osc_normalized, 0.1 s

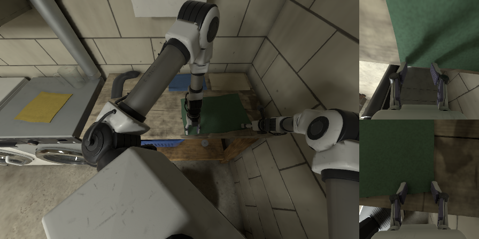R 682 15 883, 31 40 -87, 79 -61 0, 56. L 405 235 883, -15 -19 -97, 79 -62 0, 56. Camera 107 51 1550, 39 38 -84, 70 -72 0

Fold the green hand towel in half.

[0.000, 0.000, 0.000, 0.000, 0.000, 0.000, -0.17, 0.000, 0.000, 0.000, 0.000, 0.000, 0.000, -0.17]
